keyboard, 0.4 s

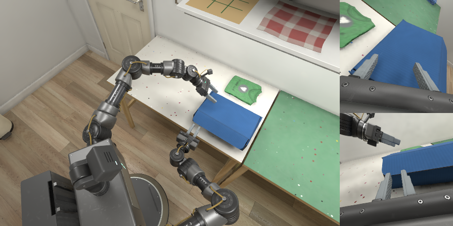R 130 940 465, 52 12 85, 85 0 -52, 22. L 252 910 655, 75 57 -34, -26 -23 -94, 81. Base. Camera 1060, -1 86 51, 100 1 0

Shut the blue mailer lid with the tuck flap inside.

R> d2 f3 w4 i1 L> d15 f4 w15 k6 j2 z11
